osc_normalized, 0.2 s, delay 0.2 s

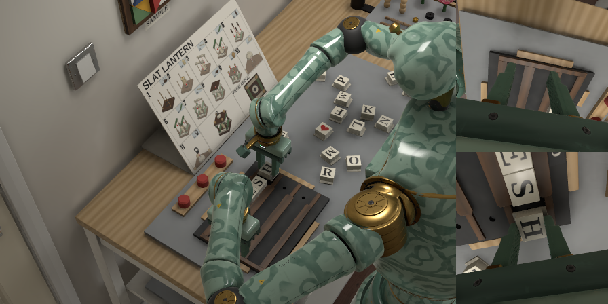R 458 15 59, 0 1 -100, 100 0 0, 33. L 368 290 122, 0 -1 -100, 100 -1 0, 44. Base. Camera -166 949 1457, 41 -50 -76, -81 -58 -5

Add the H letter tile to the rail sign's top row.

[0.000, 0.000, -0.036, 0.007, 0.000, 0.000, 0.99, 0.000, 0.000, 0.000, 0.000, 0.000, 0.000, 0.21, 0.000, 0.000, 0.000]
